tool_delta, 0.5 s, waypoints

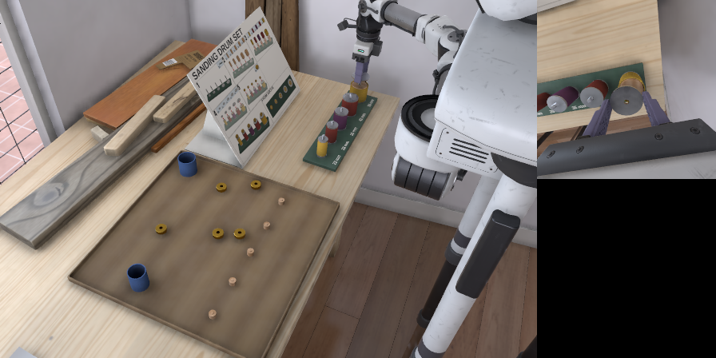R 294 837 1314, 0 100 -1, 42 1 91, 54. Base. Camera 952, 1 70 71, 100 -1 0

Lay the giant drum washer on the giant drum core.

R501511510499500500490 B500500500
